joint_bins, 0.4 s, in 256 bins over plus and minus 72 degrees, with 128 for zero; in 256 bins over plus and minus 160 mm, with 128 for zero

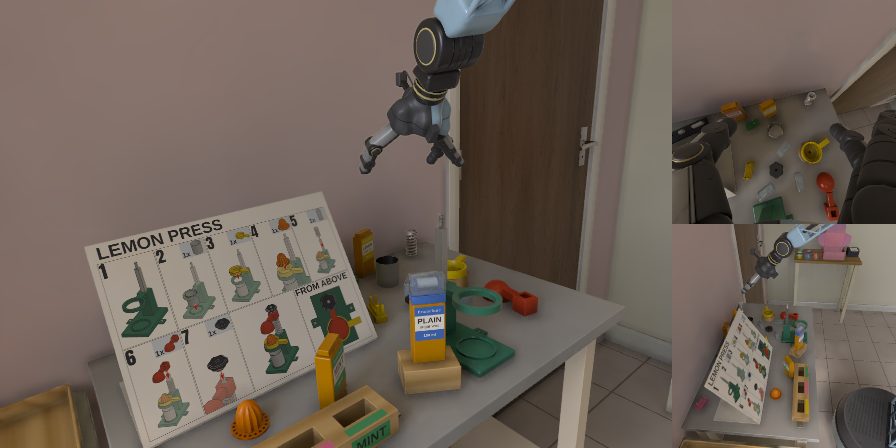R joints 2 32 6 95 -9 12 96, 938 44 296, 66 4 -75, 7 -100 0, 128, tips 0 -77 176, 30 122 160, 0 75 178, -30 122 160. Torso joints 557. Base. Camera 80 383 456, 93 -21 -30, -24 -97 -8

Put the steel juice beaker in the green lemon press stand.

143 138 145 129 126 117 112 170 128 136 128 128 128 128 128 117 128 128 128 128 128 128 128 128
